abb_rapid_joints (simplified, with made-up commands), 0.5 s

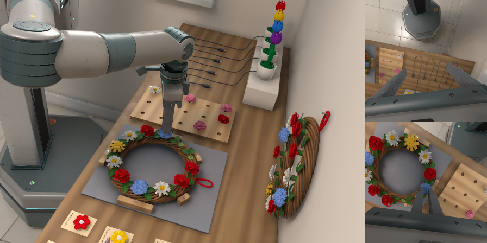R joints -36 104 30 124 -84 78 -139, 438 -462 71, 0 -1 -100, 0 100 -1, 14. L joints 121 16 -86 107 -57 93 -87, 440 -10 313, 0 0 -100, 0 100 0, 128. Torso joints 585. Camera 346 -1193 728, 14 75 -65, 99 -8 12
T_ROB_R: MoveAbsJ [-36.0,104.4,30.2,123.6,-84.4,78.3,-139.1], v10, fine, tool0;
T_ROB_R: g_MoveTo 14.4;
T_ROB_L: MoveAbsJ [121.5,16.2,-85.6,106.9,-57.2,93.2,-87.1], v10, fine, tool0;
T_ROB_L: g_MoveTo 128.0;
Set_torso [585.4];

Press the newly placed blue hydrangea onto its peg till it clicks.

T_ROB_R: MoveAbsJ [-37.0,106.2,32.7,125.5,-82.5,78.4,-136.1], v30, fine, tool0;
T_ROB_R: g_MoveTo 50.4;
T_ROB_L: MoveAbsJ [121.4,16.2,-85.6,106.9,-57.3,93.2,-87.1], v10, fine, tool0;
